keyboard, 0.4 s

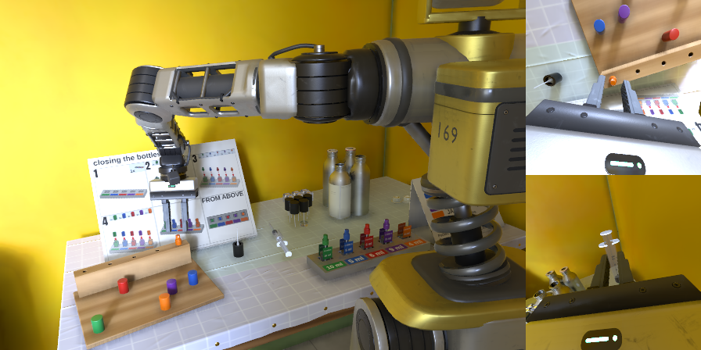R 536 248 1137, -11 2 99, 99 0 11, 15. L -235 430 912, 0 98 -21, -100 0 -1, 30. Base. Camera 1293, -1 31 95, 100 4 0

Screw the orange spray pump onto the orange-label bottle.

R> x15 L> a2 f30 w2 x6
